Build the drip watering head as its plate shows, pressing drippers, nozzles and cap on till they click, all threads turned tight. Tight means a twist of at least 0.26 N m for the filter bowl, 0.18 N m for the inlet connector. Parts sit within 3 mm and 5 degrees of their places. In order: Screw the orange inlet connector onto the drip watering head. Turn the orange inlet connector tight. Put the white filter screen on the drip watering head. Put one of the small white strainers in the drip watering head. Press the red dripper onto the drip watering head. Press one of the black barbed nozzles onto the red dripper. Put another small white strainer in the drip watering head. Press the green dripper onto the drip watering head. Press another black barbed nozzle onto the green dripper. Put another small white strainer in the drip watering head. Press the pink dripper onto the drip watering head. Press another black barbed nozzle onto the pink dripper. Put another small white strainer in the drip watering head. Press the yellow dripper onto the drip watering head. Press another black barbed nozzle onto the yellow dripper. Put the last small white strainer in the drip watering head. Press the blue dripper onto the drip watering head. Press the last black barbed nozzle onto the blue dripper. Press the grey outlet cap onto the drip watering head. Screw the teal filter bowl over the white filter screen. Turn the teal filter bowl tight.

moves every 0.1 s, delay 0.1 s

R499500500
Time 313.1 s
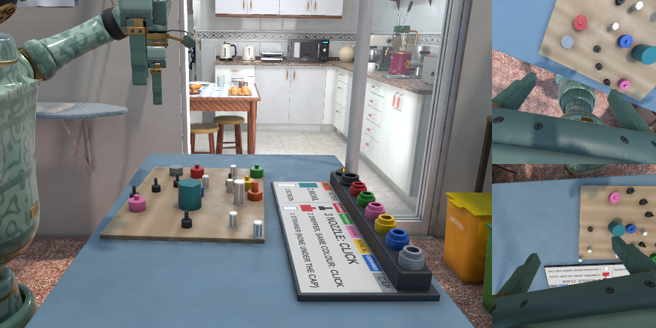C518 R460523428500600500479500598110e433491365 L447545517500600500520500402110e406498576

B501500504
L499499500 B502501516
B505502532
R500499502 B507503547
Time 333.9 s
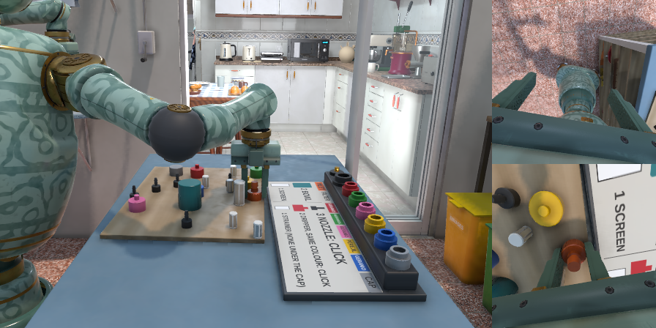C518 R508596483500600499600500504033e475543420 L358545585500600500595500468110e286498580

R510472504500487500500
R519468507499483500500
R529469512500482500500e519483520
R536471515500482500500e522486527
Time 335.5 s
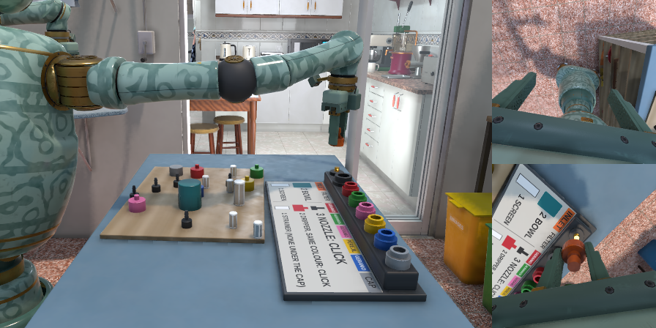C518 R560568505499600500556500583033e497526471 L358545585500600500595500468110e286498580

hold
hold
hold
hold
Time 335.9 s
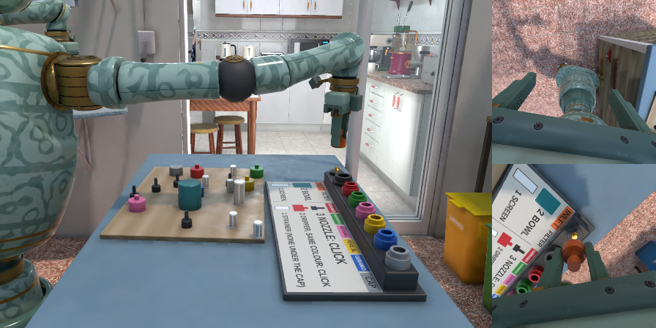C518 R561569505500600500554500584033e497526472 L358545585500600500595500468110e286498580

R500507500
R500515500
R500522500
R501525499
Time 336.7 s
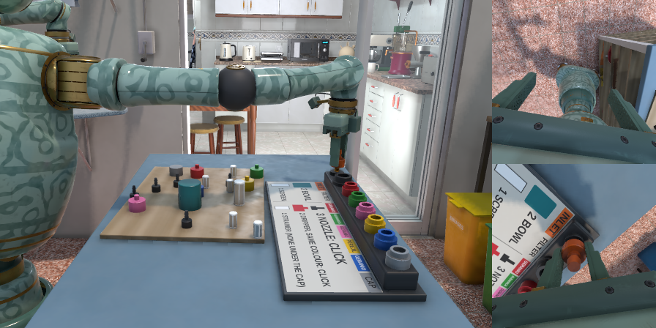C518 R561582505500600500554500584033e497530471 L358545585500600500595500468110e286498580

hold
R500503499
hold
hold
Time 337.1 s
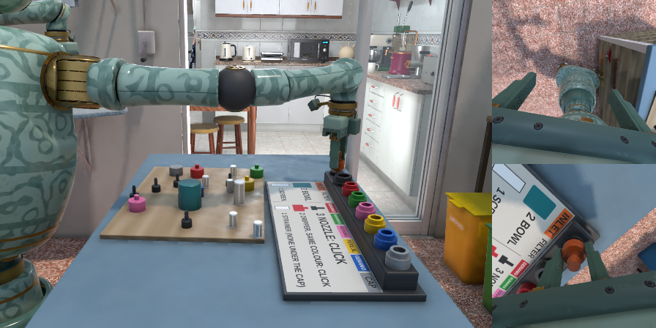C518 R561583505500600500554500584033e497531471 L358545585500600500595500468110e286498580

R500503500500522500500
R500503500500544501500
R500503500500553501500
R500503500500553501500e500498500
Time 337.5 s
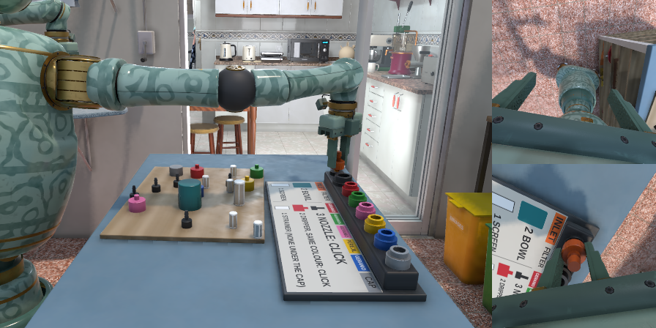C518 R561583505500600500583500556033e497531471 L358545585500600500595500468110e286498580

R500503500500554501500
R500503500500554501500
R500503500500554501500
R500503500500554502500
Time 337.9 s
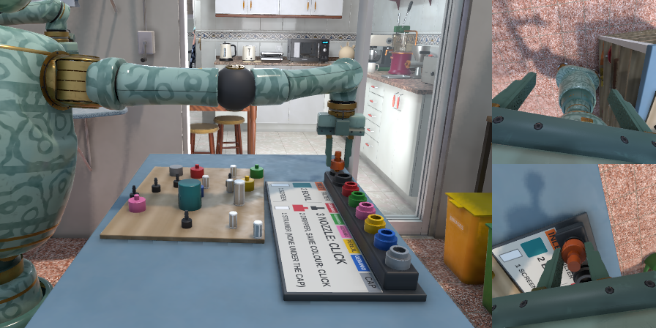C518 R561583505501600500598499482033e497531471 L358545585500600500595500468110e286498580

R500503500500553502500
R500503500500553502500
R500503500501554502500
R500503500501554502500
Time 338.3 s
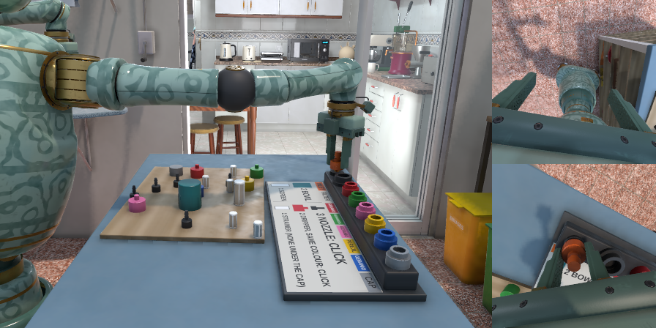C518 R561583505501600499557499418033e497531471 L358545585500600500595500468110e286498580

R500503500501554502500
R500503501501554501500
R501503501501554501500
R501503500502554501500
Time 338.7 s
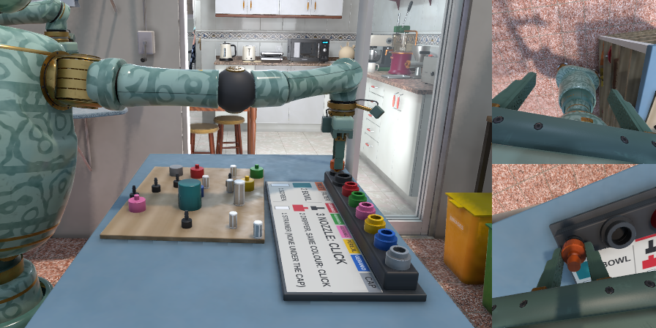C518 R561583505501600499483499402033e497532471 L358545585500600500595500468110e286498580

R501503500501554501500
R501503500501553501500
R501503500501554500500
R501503500500554500500
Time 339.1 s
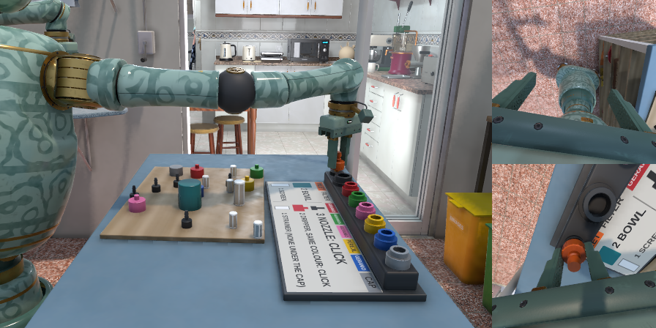C518 R561583505500600499418500442033e497532472 L358545585500600500595500468110e286498580

R501503500500554501500
R501503500500554501500
R501503499500553500500
R501503499500553501500
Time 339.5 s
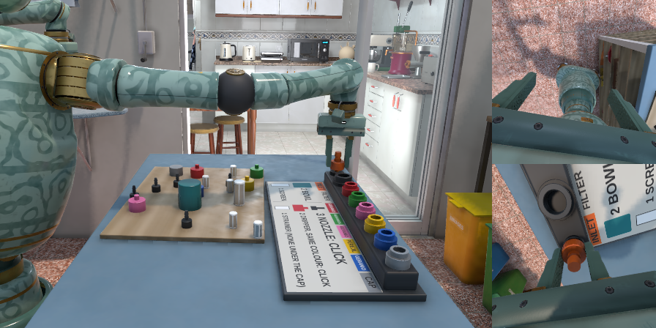C518 R561583505500600500402500517033e497533472 L358545585500600500595500468110e286498580

R501503499500554501500
R501503499500554501500
R500503499500554501500
R500503499500550501500
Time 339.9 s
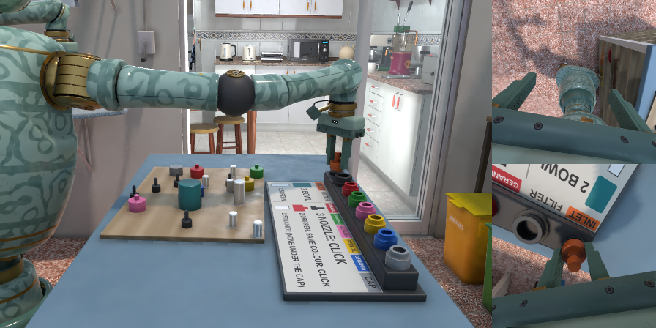C518 R561583505501600500442501581033e497534471 L358545585500600500595500468110e286498580

R500503499500532501500
R500503499501513501500
hold
hold
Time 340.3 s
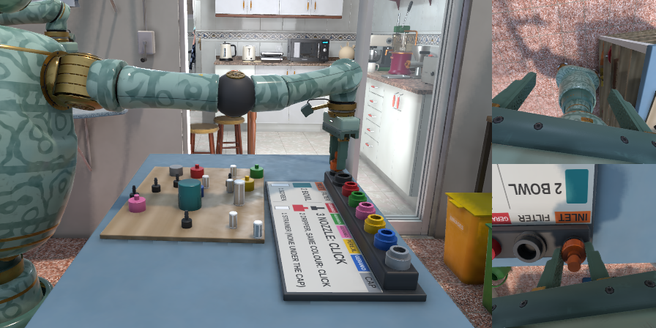C518 R561583505501600499477501597033e497534471 L358545585500600500595500468110e286498580

R500500499500500500500
hold
hold
hold
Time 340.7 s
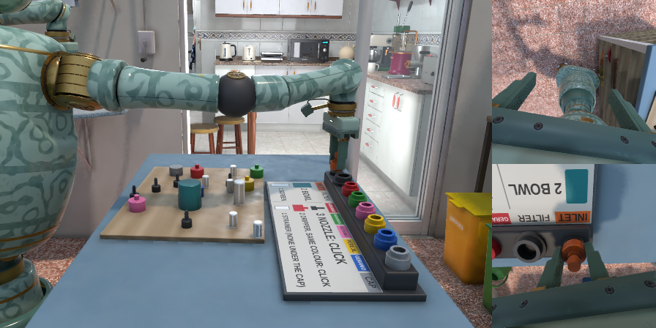C518 R561583505501600499477501597033e497534471 L358545585500600500595500468110e286498580

R500499499
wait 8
R500499500500500500510
hold
R499500500
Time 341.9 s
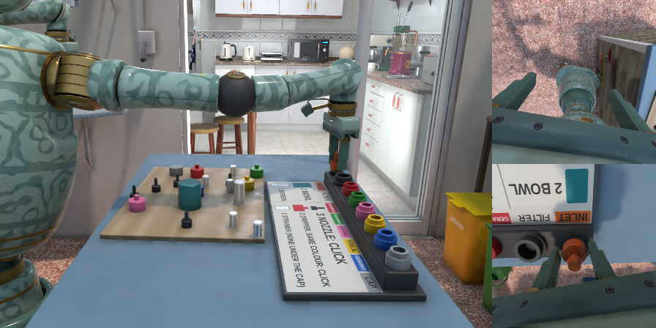C518 R561583505501600499477501597043e497534471 L358545585500600500595500468110e286498580

hold
R500500500501490501500
R500501500501469501500
R500501500500452500500
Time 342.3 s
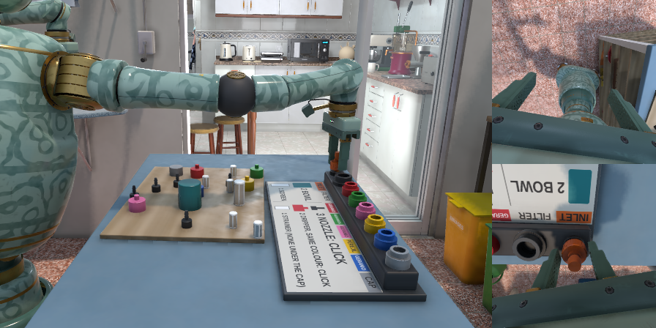C518 R561584505500600500466500594043e497534471 L358545585500600500595500468110e286498580

R500500499500445499500
R500500499500444499500
R500500499500445499500
R500499500501445500500
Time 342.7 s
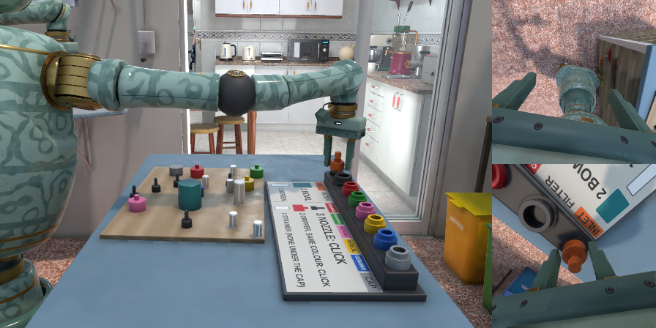C518 R561584505500600500409500542043e497533471 L358545585500600500595500468110e286498580

R500499500500445500500
R500499500500445499500
R499500500501445499500
R499500499501445499500
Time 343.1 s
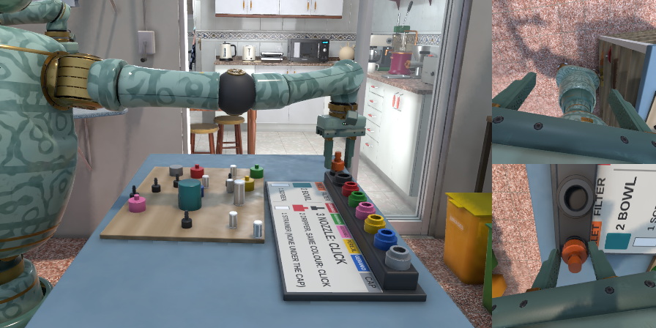C518 R561584505500600500407500463043e497533472 L358545585500600500595500468110e286498580

R500499500500445499500
R500499500500444499500
R500499500500445499500
R500499499500445499500
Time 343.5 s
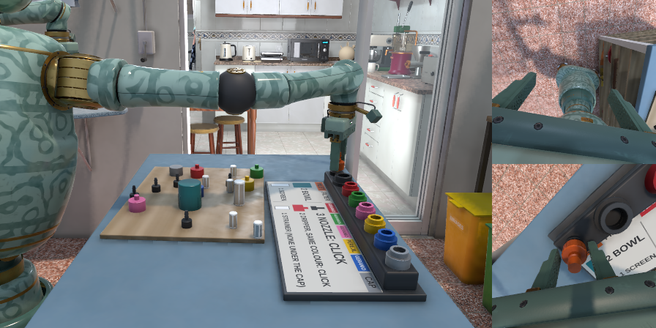C518 R561584505500600500463500407043e497532471 L358545585500600500595500468110e286498580

R500499499500445500500
R500500499500445500500
R500500500501445499500
R499500500501445499500
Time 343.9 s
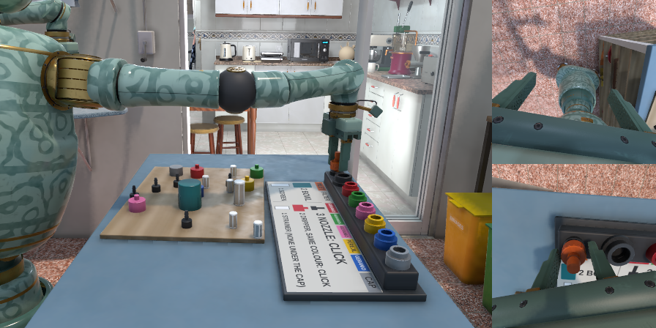C518 R561584505500600500542500409043e497532472 L358545585500600500595500468110e286498580

R499499499500444499500
R500499499500444499500
R500499500500445500500
R500499500500445500500
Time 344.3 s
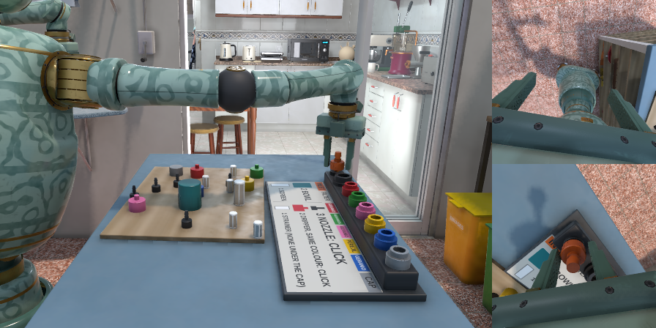C518 R561584505500600500595500468043e497531470 L358545585500600500595500468110e286498580

R500500500500445499500
R500500500501445499500
R499499499500445500500
R500499499500445500500
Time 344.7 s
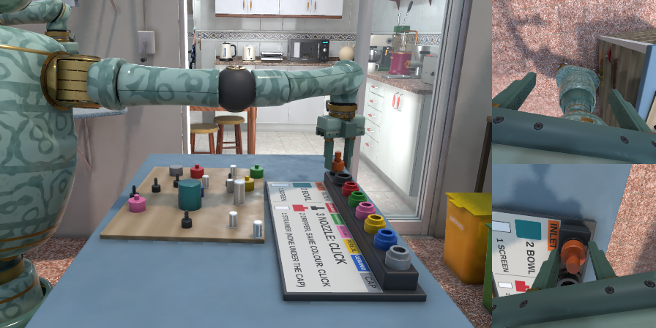C518 R561584505500600500588500547043e497531471 L358545585500600500595500468110e286498580

R500500500500445500500
R500499500501455499500
R499499500500476499500
R499499499500493500500
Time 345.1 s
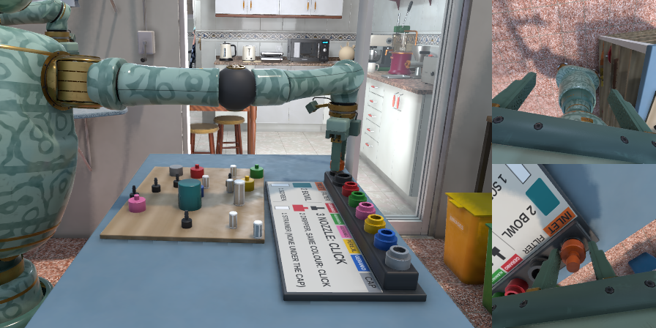C518 R561584505500600500538500593043e497530471 L358545585500600500595500468110e286498580

hold
R500500500500500500484
hold
hold
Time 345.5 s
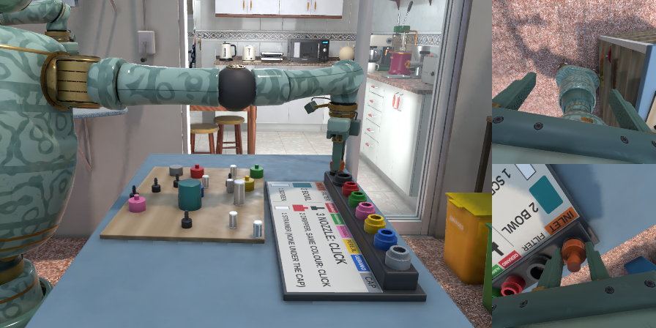C518 R561584505500600500535500594033e497530471 L358545585500600500595500468110e286498580

hold
R500500500500511500493
R500500500500532500504
R500500500500548501500
R500500500500554501500
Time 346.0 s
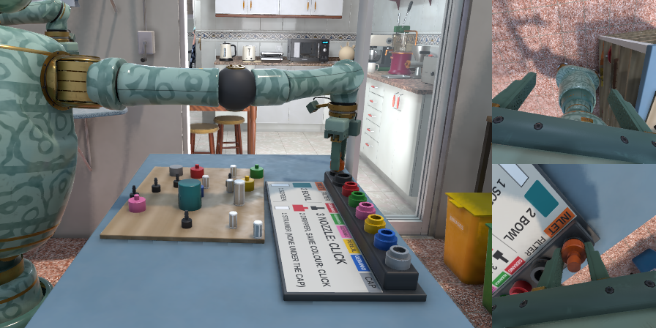C518 R561584505500600500554500584033e497531471 L358545585500600500595500468110e286498580

R500500500500555501500
R500500500500555501500
R500500500500555501500
R500500500500555502500
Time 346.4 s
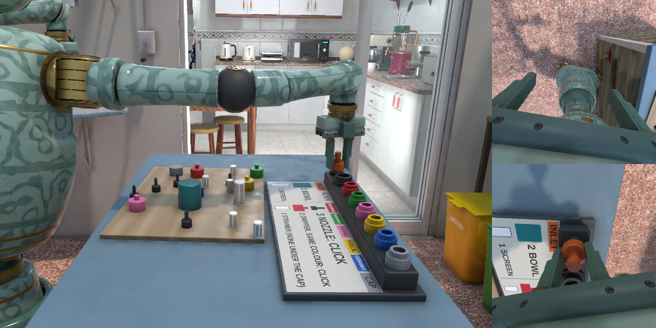C518 R561584505501600500598499520033e497531470 L358545585500600500595500468110e286498580

R500500500500556502500
R500500500500556502500
R500500500500555502500
R500500500501555501500
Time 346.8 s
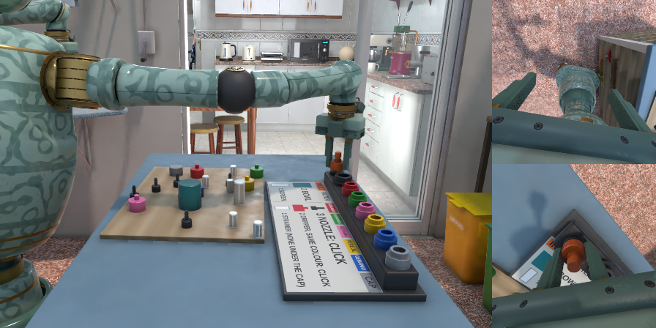C518 R561584505501600499582499442033e497532470 L358545585500600500595500468110e286498580

R501500500501555501500
R501500500501555501500
R501500500501555501500
R501500500501556501500
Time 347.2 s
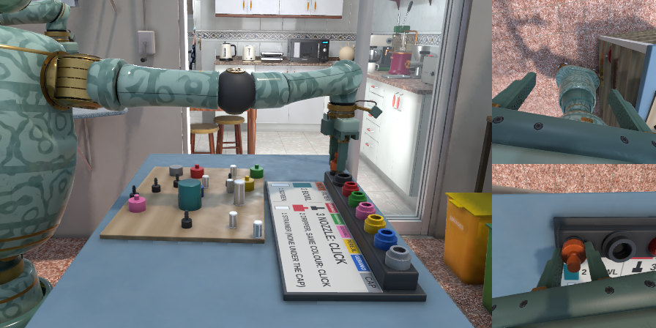C518 R561584505500600499515499401033e497532471 L358545585500600500595500468110e286498580

R501500500501555501500
R501500500501555500500
R501500499501555500500
R501500499500556501500
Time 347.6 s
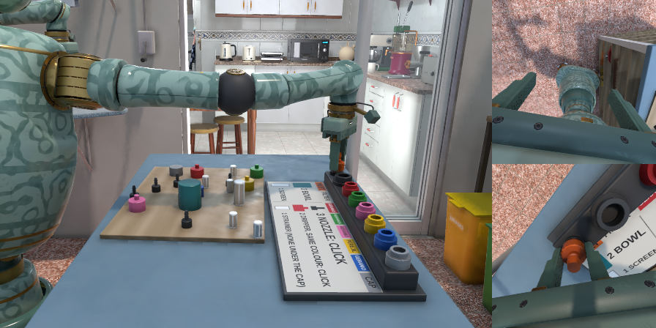C518 R561584505500600499438500421033e497533471 L358545585500600500595500468110e286498580

R501500499500556501500
R501500499500555500500
R500500499500555501500
R500500499500555501500
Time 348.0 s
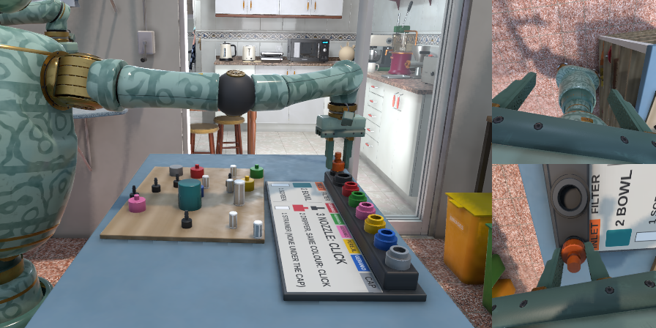C518 R561584505500600500400500491033e497534471 L358545585500600500595500468110e286498580

R500500499500555501500
R500500499500555501500
R500500499500555501500
R500500499501555501500
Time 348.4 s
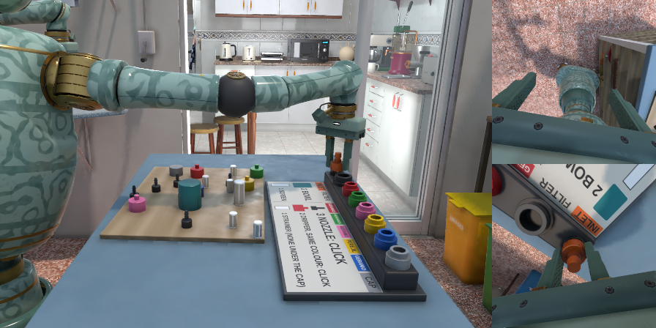C518 R561584505501600499425501566033e497534471 L358545585500600500595500468110e286498580

R500500499501545501500
R500500499501524501500
R500500499501507501500
hold
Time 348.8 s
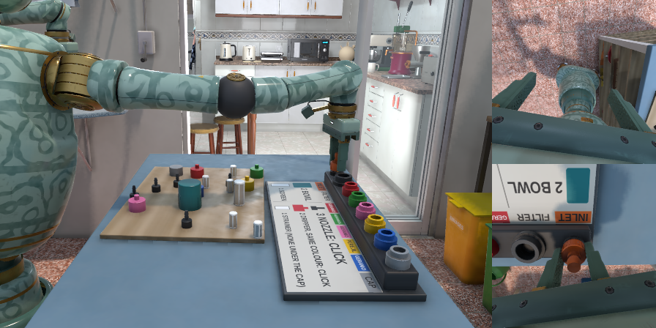C518 R561584505501600499476501597033e497535472 L358545585500600500595500468110e286498580

hold
R500500499501500501510
hold
hold
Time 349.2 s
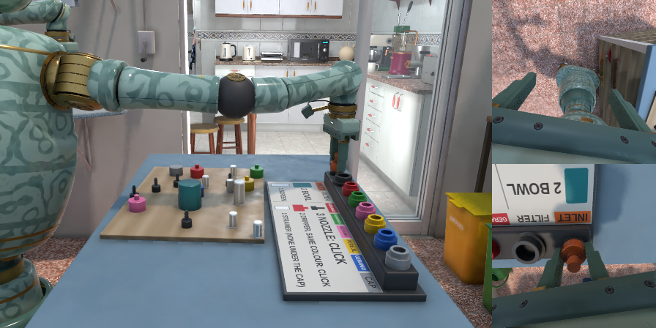C518 R561584505501600499478501597043e497535472 L358545585500600500595500468110e286498580

R499499500
R499499501500489500500
R499499500500468500500
R499499500501452500500
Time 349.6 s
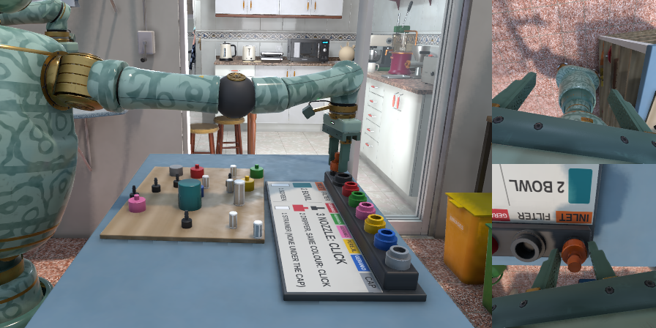C518 R561585505500600499466501594043e497535472 L358545585500600500595500468110e286498580

R499499500501446499500
R500499500500445499500
R500499499500445499500
R500499500500445499500
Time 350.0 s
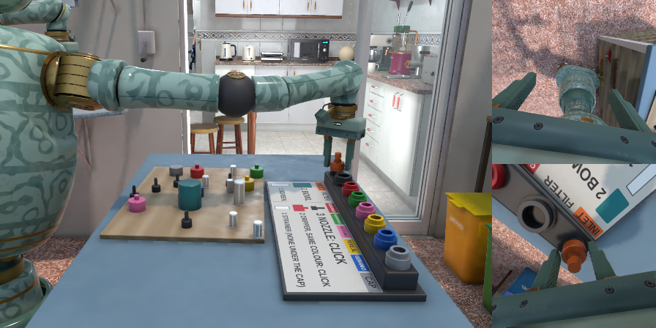C518 R561584505500600500409500542043e497534472 L358545585500600500595500468110e286498580

R500500499500444499500
R499500500500444500500
R499499500500445500500
R500499500501445499500
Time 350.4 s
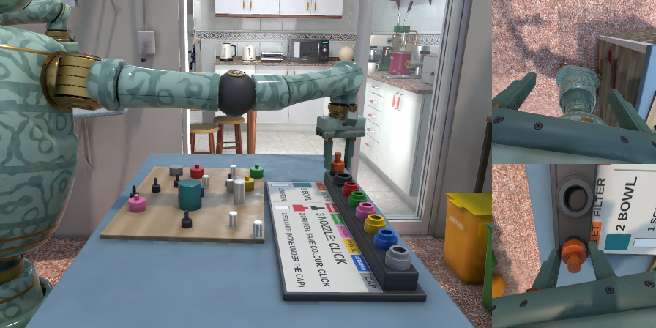C518 R561584505500600500407500463043e497533471 L358545585500600500595500468110e286498580

R500499499501445499500
R500500499500445499500
R500500500500445499500
R500499500500445500500
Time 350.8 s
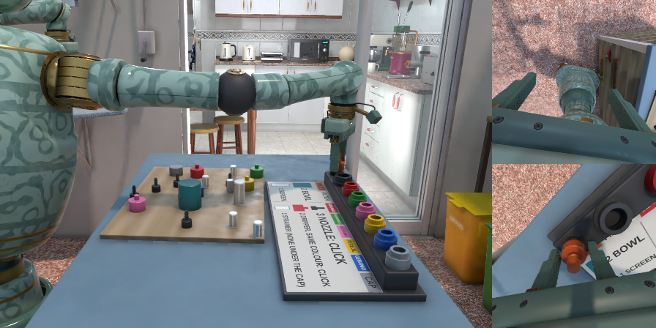C518 R561585505500600500463500407043e497533471 L358545585500600500595500468110e286498580

R500499499500445500500
R499499500500444499500
R499499500501444499500
R500500500501445500500
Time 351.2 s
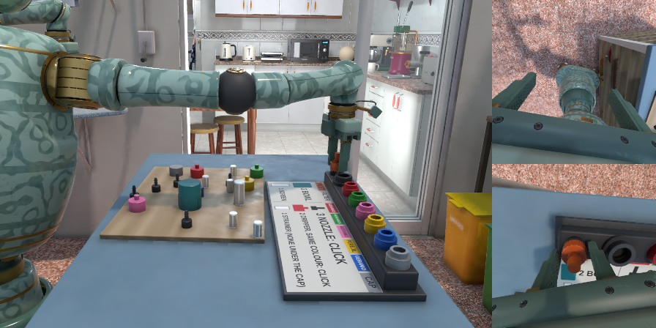C518 R561584505500600500542500409043e497532471 L358545585500600500595500468110e286498580

R500500499500445499500
R500499500500445499500
R500499499500445499500
R500499500501445500500
